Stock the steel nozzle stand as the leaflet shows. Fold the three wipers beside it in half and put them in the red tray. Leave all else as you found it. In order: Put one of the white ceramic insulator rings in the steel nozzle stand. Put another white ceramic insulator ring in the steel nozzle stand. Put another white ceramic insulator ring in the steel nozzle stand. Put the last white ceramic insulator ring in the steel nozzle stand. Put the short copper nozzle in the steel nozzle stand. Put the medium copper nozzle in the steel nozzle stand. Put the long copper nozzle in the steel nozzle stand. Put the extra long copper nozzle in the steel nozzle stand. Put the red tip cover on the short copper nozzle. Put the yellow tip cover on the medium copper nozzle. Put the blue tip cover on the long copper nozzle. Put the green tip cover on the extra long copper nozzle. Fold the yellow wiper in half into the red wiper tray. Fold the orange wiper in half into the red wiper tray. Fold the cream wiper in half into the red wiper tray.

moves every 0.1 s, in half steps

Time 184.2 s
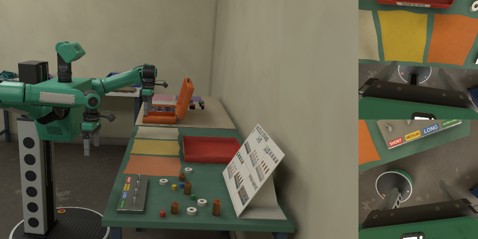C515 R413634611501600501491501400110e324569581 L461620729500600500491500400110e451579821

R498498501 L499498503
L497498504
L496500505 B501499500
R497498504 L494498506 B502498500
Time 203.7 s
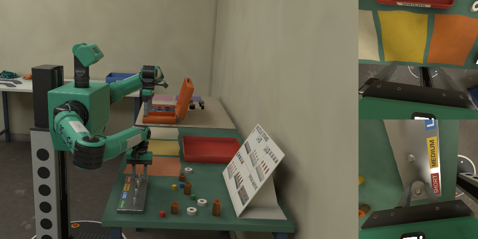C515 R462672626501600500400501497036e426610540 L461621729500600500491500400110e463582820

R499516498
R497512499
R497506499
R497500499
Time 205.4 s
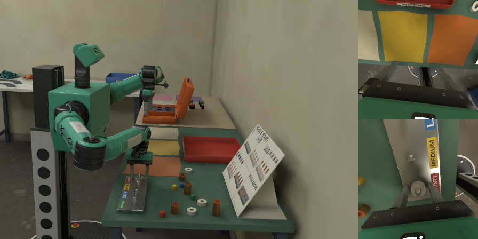C515 R462672626500600500400500498052e426610540 L462620729499600500491500400110e463582820

hold
hold
R500486500
R500470500
R502460503
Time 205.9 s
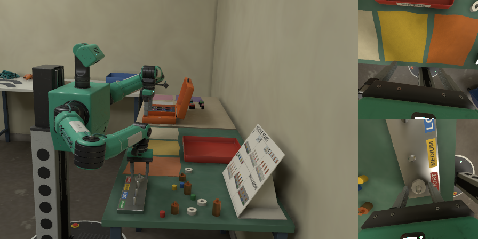C515 R462668626500600500400500498052e426609540 L462620729499600500491500400110e463582820

R504456507
R514456513
R524460519
R538470527
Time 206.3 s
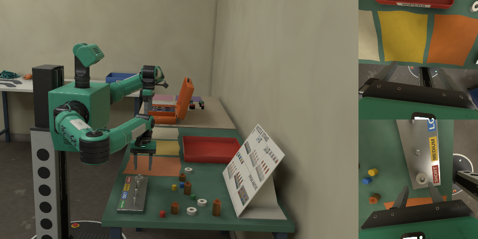C515 R467659630500600500400500498052e430605542 L462620729499600500491500400110e463582820

R546482534
R551492538
R554498539
R557500541
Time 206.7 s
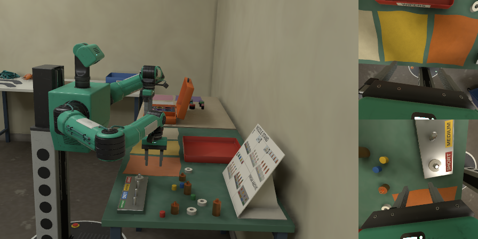C515 R478658638500600500400500498052e442605550 L462620729499600500491500400110e463582820

R557498541500500500503
R558498543
R561498544
R560498542e543494549
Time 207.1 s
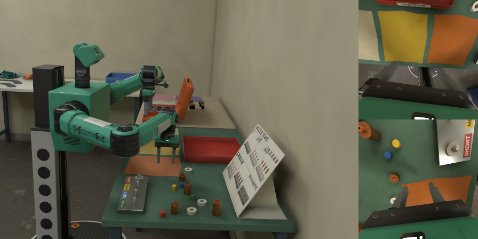C515 R492658648499600500400499498055e453605560 L462620729499600500491500400110e463582820

R557498541
R557498541
R556496539
R553500537
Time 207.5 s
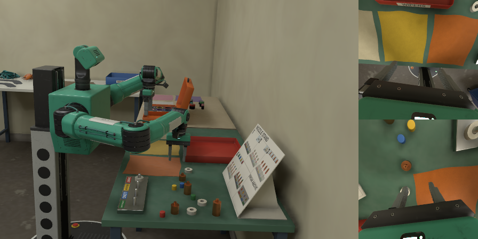C515 R505658656499600500400499498055e462604571 L462620729500600500491500400110e463583820

R552502535
R546506534
R543512531
R535520526
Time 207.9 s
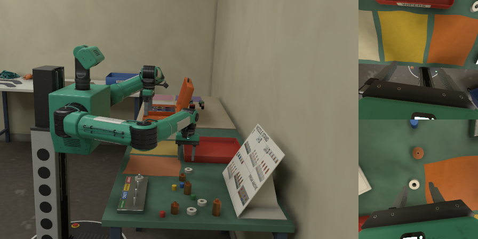C515 R515660664499600500400499498055e468605581 L462620729499600500491500400110e463583820

R528524521501500497500
R519526514
R515526510
R507516505
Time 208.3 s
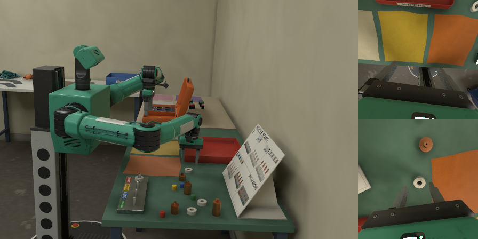C515 R519666667500600500400500498055e471608586 L462620729499600500491500400110e463583820

hold
hold
hold
hold
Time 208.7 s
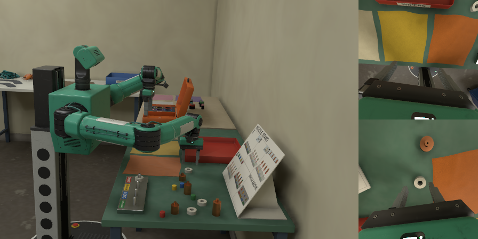C515 R519666667500600500400500498055e471609586 L462620729499600500491500400110e463583820

R494510501
R490522503500500500495
R492530502
R494534501500500500497
